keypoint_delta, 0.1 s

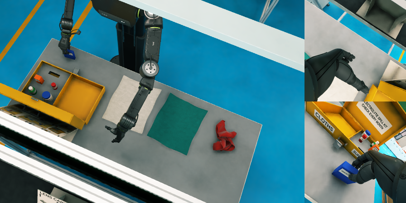R -466 1810 1074, 0 100 -1, -33 -1 -94, 15, tips 12 24 105, 20 51 106, 6 52 105, -8 34 49, -18 33 44. L -137 1648 452, -73 63 27, -37 -69 62, 81, tips 13 10 103, 18 -89 104, 3 -90 105, -11 -90 102, -24 -88 86. Base. Camera 1894, 6 93 37, 100 -6 0

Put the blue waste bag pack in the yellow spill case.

R500500500495500486505500514t502513497i498491497m500495498r500501499l500501499 L500500500 B500500500
